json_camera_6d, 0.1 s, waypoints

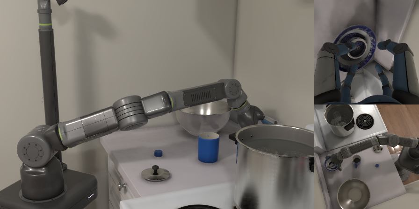R 406 125 1489, 61 72 32, 70 -31 -64, 77, tips 0 -46 146, 46 0 146, 0 46 146, -46 0 146. Camera 603, 0 -96 -27
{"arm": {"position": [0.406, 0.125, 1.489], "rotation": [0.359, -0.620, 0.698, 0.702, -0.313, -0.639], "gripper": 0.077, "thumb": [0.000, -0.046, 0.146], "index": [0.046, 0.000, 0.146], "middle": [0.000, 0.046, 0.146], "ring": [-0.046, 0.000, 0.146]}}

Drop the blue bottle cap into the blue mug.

{"arm": {"position": [0.366, 0.086, 1.478], "rotation": [0.355, -0.629, 0.691, 0.698, -0.313, -0.644], "gripper": 0.048, "thumb": [0.000, -0.031, 0.146], "index": [0.031, 0.000, 0.146], "middle": [0.000, 0.031, 0.146], "ring": [-0.031, 0.000, 0.146]}}
